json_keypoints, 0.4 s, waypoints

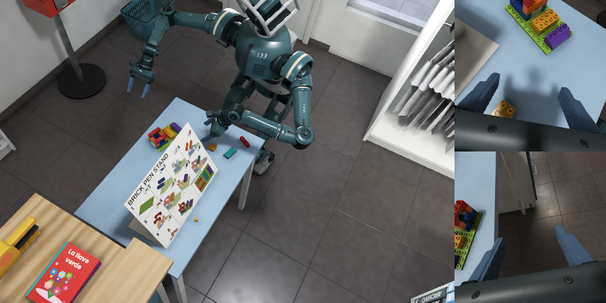R 554 -329 116, 69 18 -70, 26 -97 0, 72. L 476 50 86, 36 -50 -78, -82 -57 -1, 86. Base. Camera 1188 724 1447, -43 -33 -84, -66 75 5
{"right": {"points": [470.8, -351.2, 200.1, 541.9, -284.4, 116.3, 565.7, -373.7, 116.2]}, "left": {"points": [432.7, 111.0, 180.3, 432.4, 19.9, 85.7, 519.6, 80.9, 86.6]}, "base": [0.0, 0.0, 0.000]}

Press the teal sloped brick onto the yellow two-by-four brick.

{"right": {"points": [470.9, -351.2, 200.2, 542.0, -284.5, 116.3, 565.7, -373.8, 116.4]}, "left": {"points": [440.1, 212.3, 165.5, 397.9, 130.4, 70.8, 506.9, 148.0, 71.4]}, "base": [0.1, -0.1, 0.000]}
